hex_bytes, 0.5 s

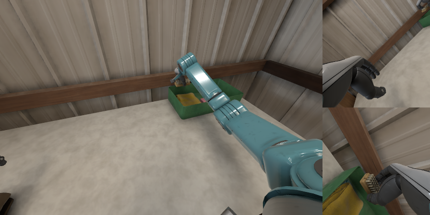R 128 343 686, 33 90 28, -32 -18 93, 31, tips 15 22 124, 21 68 125, 4 68 125. L -433 332 146, -8 91 40, 19 41 -89, 37, tips 15 -21 124, 21 -73 125, 4 -73 125. Base. Head -32 38. Camera 509, 0 62 79, 100 0 0

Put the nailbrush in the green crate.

800800800800800800D538008008008008008008008008008008008008008008009BA80080080080080080080080080074354C807800800
